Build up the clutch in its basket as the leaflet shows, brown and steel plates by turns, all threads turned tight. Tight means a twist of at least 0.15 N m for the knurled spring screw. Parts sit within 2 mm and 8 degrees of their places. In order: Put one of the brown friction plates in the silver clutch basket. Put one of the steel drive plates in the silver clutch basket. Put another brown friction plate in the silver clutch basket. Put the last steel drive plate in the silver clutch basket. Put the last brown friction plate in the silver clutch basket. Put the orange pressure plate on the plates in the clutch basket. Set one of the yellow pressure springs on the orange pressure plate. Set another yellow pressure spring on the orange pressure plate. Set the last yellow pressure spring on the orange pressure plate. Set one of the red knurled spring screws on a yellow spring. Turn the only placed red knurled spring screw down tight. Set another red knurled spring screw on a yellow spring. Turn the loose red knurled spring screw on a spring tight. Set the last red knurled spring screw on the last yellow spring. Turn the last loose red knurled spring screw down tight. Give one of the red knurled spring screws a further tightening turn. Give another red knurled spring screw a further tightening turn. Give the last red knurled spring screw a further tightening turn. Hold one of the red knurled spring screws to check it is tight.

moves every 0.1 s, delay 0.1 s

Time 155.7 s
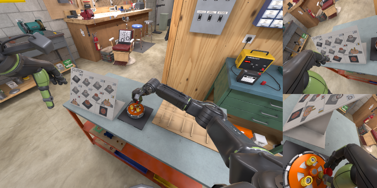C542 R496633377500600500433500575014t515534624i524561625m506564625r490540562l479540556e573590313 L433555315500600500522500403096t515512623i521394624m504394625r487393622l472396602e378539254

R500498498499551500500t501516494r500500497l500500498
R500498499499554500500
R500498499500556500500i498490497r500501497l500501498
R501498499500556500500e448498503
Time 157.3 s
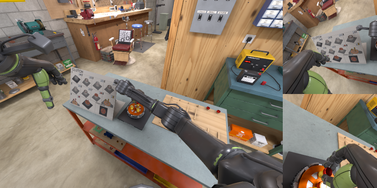C542 R496633378500600501571499570016t517533624i524563626m505565626r490542556l478542551e537591312 L433555315500600500522500403096t515512623i521394624m504394625r487393622l472396602e378539254

R502499497500449500500t499497500
R501500498500448500500m500502500
R501500498500448500500m500500501
R502500498500449500500m500499500e541493500
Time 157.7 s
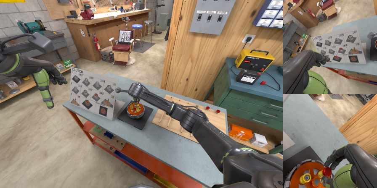C542 R496633377501600501506499600022t516530624i524565625m505567625r490542556l478542551e557595312 L433555315500600500522500403096t515512623i521394624m504394625r487393622l472396602e378539255

R502499499500450500500m500499500
R502498500500451501500
R501498501500453501500
R501499501500457501500e504485507
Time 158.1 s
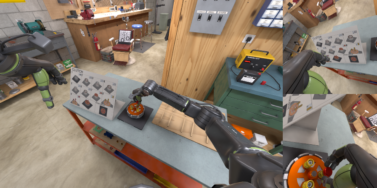C542 R496633377501600500438501578021t516530624i524565625m505566625r490542556l478542551e571591313 L433555315500600500522500403096t515512623i521394624m504394625r487393622l472396602e378539255

R501499501500459501500
R502499501500459500500t499499500i500501500r500498503l500499501
R501499500500459500500m501500500r500498506l501498505
R501499500500463500500t499498500
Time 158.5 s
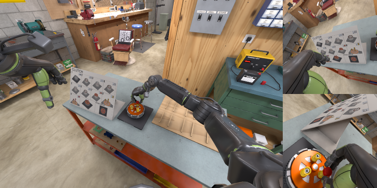C542 R496633378500600500404500528022t516529624i524566625m505566625r490541558l478541551e569586316 L433555315500600500522500403096t515512623i521394624m504394625r487393622l472396602e378539255

R501499499500467500500l500499503
R500499498500469500500r500500502l500500502
R500499498500477500500r500500502
R501499498501489500500r500500502l500500502
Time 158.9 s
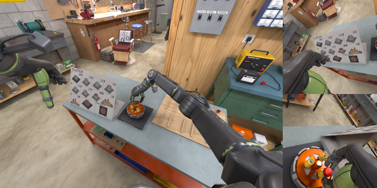C542 R496632378499600499402499480024t515528624i524566625m506566625r490540563l478539556e554580319 L433555315500600500522500403096t515512623i521394624m504394625r487393622l472396602e378539254

Rr500500502
Rr500500502l500500502
Rr500500502
hold
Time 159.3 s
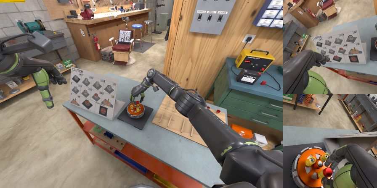C542 R496632378499600500403500475024t515528624i524566625m506566625r490540565l478539558e550578320 L433555315500600500522500403096t515512623i521394624m504394625r487393622l472396602e378539255

Rt500504500i500496500m500495500l501500501
R500498498500501500500
R501498498500503500500t500504500i500496500m500494500
R502499499500506500500t500499500i500495500m500501499
R502499499500511500500e517505497
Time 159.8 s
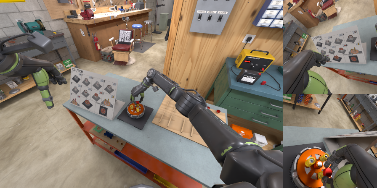C542 R496632378500600500403500477018t515530624i524563625m506563626r490540566l479539559e551578320 L433555315500600500522500403096t515512623i521394624m504394625r487393622l472396602e378539254

R502499499500524500500t500503500i499499500m500496499
R502498499500535500500t501510497i498497498m500492498r500500498l500500499
R502498499501540501500t501517495i498493497m499489497r500500497l500500497
R501498498501540502500t502519493i498490496m499488495
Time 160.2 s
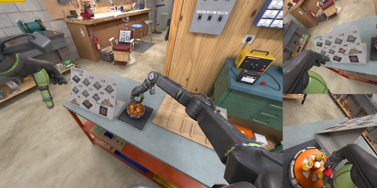C542 R496632378501600500400501509016t515531624i524562626m507563626r490540566l479539559e564583318 L433555315500600500522500403096t515512623i521394624m504394625r487393622l472396602e378539255

R501497498500541502500t501517494r500500497
R500497498500541501500r500500497l501501498
R500497498500542500500l501501498
R500497498500543500500m500488495r500500497l501501498
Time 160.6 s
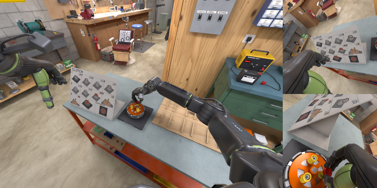C542 R496633377500600500423500564014t515533624i524561625m506562626r490540562l479540556e574586314 L433555315500600500522500403096t515512623i521394624m504394625r487393622l472396602e378539254

R499498497500547500500l500500498
R499498497500552500500r500501497l500500498
R499498498500555500500
R499498498499556500500t502516495r500501498l500501498
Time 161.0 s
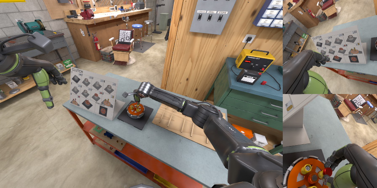C542 R496633377500600500482500598014t515533623i524562625m506563626r490540559l479540553e567590313 L433555315500600500522500403096t515512623i521394624m504394625r487393622l472396602e378539254

R500498498499556500500e444497502
R500498498499554499500
R500498498499544499500r499501499l500501499
R500498498500532499500
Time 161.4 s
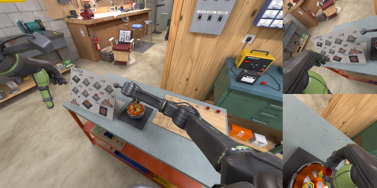C542 R496633378500600500559500581014t515533624i524561625m506562626r490541557l478541552e545591314 L433555315500600500522500403096t515512623i521394624m504394625r487393622l472396602e378539254

R500498498500518499500
Ri499491497r500502499
hold
hold
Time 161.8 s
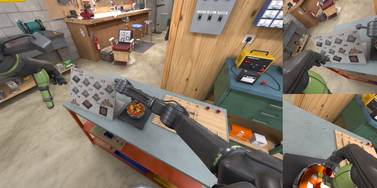C542 R496633378501600501580499559014t515533624i524561625m506562626r490542556l478542551e535588313 L433555315500600500522500403096t515512623i521394624m504394625r487393622l472396602e378539254

R500498497500494500500t500508498i499496499m500494498r500499500
R500498497500486501500t499500500i499500500m500499500
R500498498500471501500t500498500i499502500m500502500
R501498498500457500500t500496500i500503500m500503500e547508503
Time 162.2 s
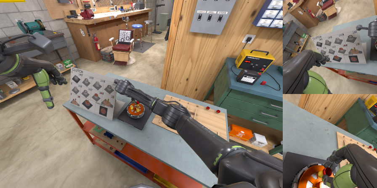C542 R496633378500600501575499567015t516532624i524562625m506563626r490542556l478542551e538589313 L433555315500600500522500403096t515512623i521394624m504394625r487393622l472396602e378539254

R501498497500450500500t500497500
R501499497500449500500
R502499498500449500500m500500499
R502499499501449501500e541492499
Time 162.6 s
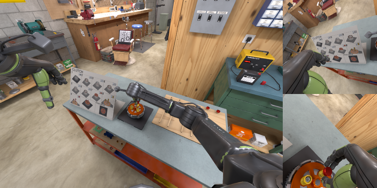C542 R496633377501600500515500599022t515529624i524566625m506567626r490542556l478542551e558592314 L433555315500600500522500403096t515512623i521394624m504394625r487393622l472396602e378539255

R502499500501449501500
R502498500501450500500
R502498501500454500500e512485504
R502498501500459500500
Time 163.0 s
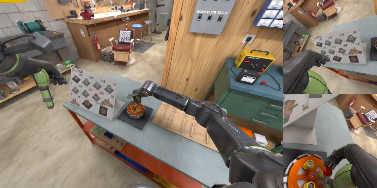C542 R496633377501600500443500582022t515529624i524566625m506567626r490542556l478542551e573588314 L433555315500600500522500403096t515512623i521394624m504394625r487393622l472396602e378539255

R502499501500461500500
R501500501500461500500t500499500r500499502l500498503
R501499501500460500500
R501499499500463500500r500499506
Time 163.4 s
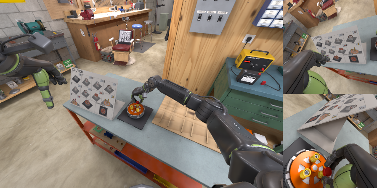C542 R496633378501600500407501536022t515529624i524566625m506566625r490542556l478542551e570584317 L433555315500600500522500403096t515512623i521394624m504394625r487393622l472396602e378539255

R500499498500467500500l501498503
R500500498500470500500l501498503
R500499498500476500500r500500504
R501499498500487500500t500499500i500501500r500499503l500500502
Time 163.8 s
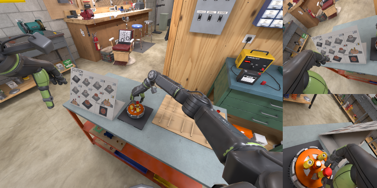C542 R496633378500600499401500486023t515528624i524566625m506566625r490541562l479539556e555579320 L433555315500600500522500403096t515512623i521394624m504394625r487393622l472396602e378539254

Rr500500502l501500502
Rr500500502
Rl500500502
hold
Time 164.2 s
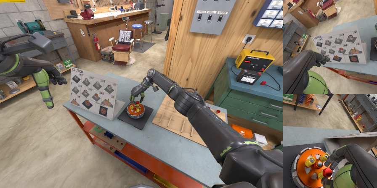C542 R496632378499600499403499475024t515527624i524566625m506566625r490540565l479538558e549577320 L433555315500600500522500403096t515512623i521394624m504394625r487393622l472396602e378539254

hold
Rl500501501
R501499497
hold
hold
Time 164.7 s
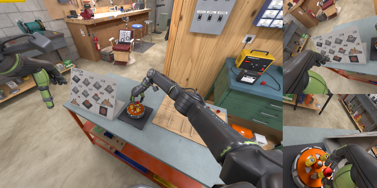C542 R496633378500600500403499475024t515527624i524567625m506566625r490540566l478539560e549577320 L433555315500600500522500403096t515512623i521394624m504394625r487393622l472396602e378539254

hold
R501498498501501500500t500504500i500495500m500495500
R501498498501503500500
R502499499500506500500i500494500m500495500
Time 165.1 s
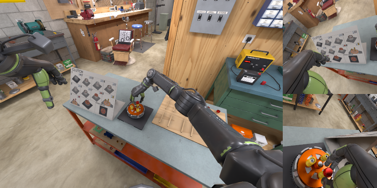C542 R496633378500600500403500476023t515528624i524566625m506565625r490540566l478539560e551577320 L433555315500600500522500403096t515512623i521394624m504394625r487393622l472396602e378539254

R502498499500512500500t500504501i499494500m500500499e518504499
R502498499500524500500t500498500i500496500m500500499
R502498499501535501500t500506498i499497499m500494498r500500499l501500499
R502498499501539501500t501513495i498494497m499490497r500500497l501500497
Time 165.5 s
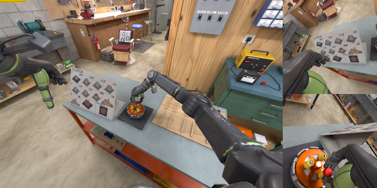C542 R497633378501600500400501495017t515531625i524560626m507565626r490540566l478539560e560580319 L433555315500600500522500403096t515512623i521394624m504394625r487393622l472396602e378539254

R501498499500539501500t502519494i498491496m499488496
R501498499500539501500t502517494i498490496m499488495r500500497
R501497499501540501500t501516495r500500497l501500497
R500497498500540501500t501515495m500488495
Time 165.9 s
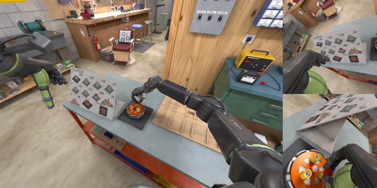C542 R496633377501600499414501550013t515533623i524560625m506564626r490540563l479539557e573583316 L433555315500600500522500403096t515512623i521394624m504394625r487393622l472396602e378539254

R500497498500540501500r500500497
R500498497500544500500r500500497l500500498
R500498497500550500500
R500498497499554500500r500501497l500500498e462508503
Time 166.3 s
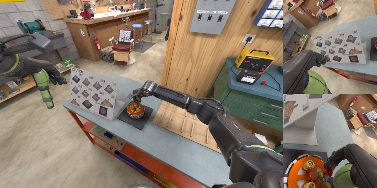C542 R496634377500600500458500591013t515534623i524560625m506564626r490540560l479539554e572586315 L433555315500600500522500403096t515512623i521394624m504394625r487393622l472396602e378539254

R500498498499555500500
R500498498499555499500
R501498498499555499500m499487494r499501499l500501499
R501498497499548499500e446491499
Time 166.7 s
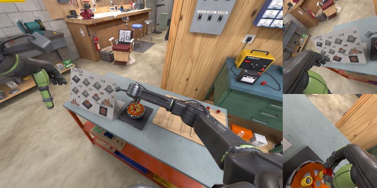C542 R496633377499600500536500593013t515534623i524560625m506564626r490541557l479539552e554589315 L433555315500600500522500403096t515512623i521394624m504394625r487393622l472396602e378539254

R501498497499537499500
R502498497499522499500r500501499l500501499
R502498496499509499500
hold
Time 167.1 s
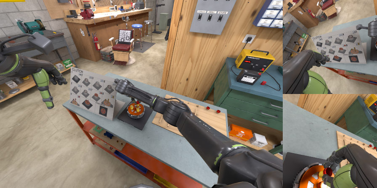C542 R496633378500600501579500561013t516534624i524560625m506563625r490542557l478541552e537586315 L433555315500600500522500403096t515512623i521394624m504394625r487393622l472396602e378539254

hold
R501498496500494500500t499513496i498491497m500489496r500501500
R501498496500486500500t499506498i499496499m500495498
R501497496499471500500t500499500i500501500m500501500r500499500
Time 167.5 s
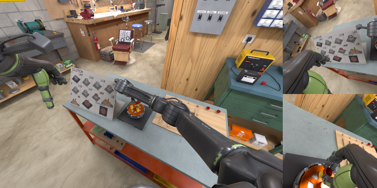C542 R496633378500600501579499562013t517534624i524560625m506563625r490542556l478541551e538586315 L433555315500600500522500403096t515512623i521394624m504394625r487393622l472396602e378539254

R501498496499457500500t500497500i500502500m500503500r500499500
R502498496500449500500t499497500i500503500m500503500e553503502
R502498497500448500500e551497501
R501499498500448500500
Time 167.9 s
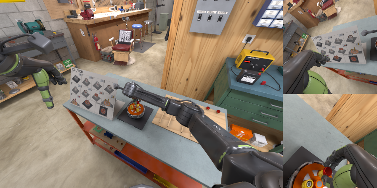C542 R496633377500600500534500594019t517531624i525564626m506566626r490542556l478541551e555588316 L433555315500600500522500403096t515512623i521394624m504394625r487393622l472396602e378539254

R501499499500448500500i499498499m500499500
R502499499501449500500
R501498500501451501500i500499499e523485501
R502499500501455501500m500499499
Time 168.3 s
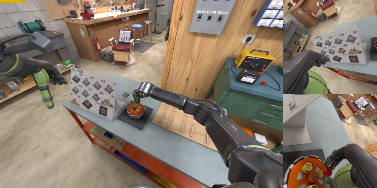C542 R496633377501600500460500592021t516530624i524564625m506567626r490542556l478541551e572586315 L433555315500600500522500403096t515512623i521394624m504394625r487393622l472396602e378539255

R502498501501460500500
R502499501500462500500
R501498501500462500500m500499500
R501499500500461500500i500501500l500500501
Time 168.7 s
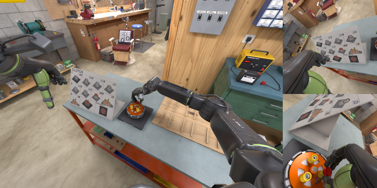C542 R496633377500600500414500551020t516530624i525564625m506566625r490542556l478541551e574581317 L433555315500600500522500403096t515512623i521394624m504394625r487393622l472396602e378539255

R500500499500463500500t500499500i500502500r500500501
R500500499500467500500
R501499499500470499500r500500501
R501499498500473499500t499499500i499500500m500501500r500499502l501498503
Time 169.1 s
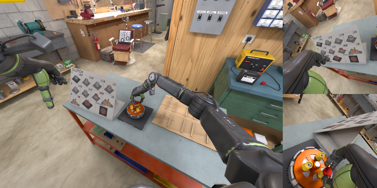C542 R496633378500600500400500500021t516530624i525566625m506566625r490542557l478541552e562580319 L433555315500600500522500403096t515512623i521394624m504394625r487393622l472396602e378539254

R501499498500483500500r500499506l500499503
R501499498t499499500l501498503
Rl501499505
Rt500499501r500500502
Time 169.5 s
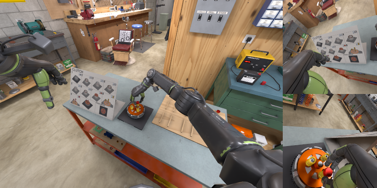C542 R497633378500600499403499475023t515529624i524566625m506566625r490541562l478540555e550576321 L433556315500600500522500403096t515512623i521394624m504394625r487393622l472396602e378539254

Rr500500502l500501503
Ri500501500m501499500r500499503l500500502
R501499498501501500500t500505500i500497501m501495500l500500501
R501498498501502500500
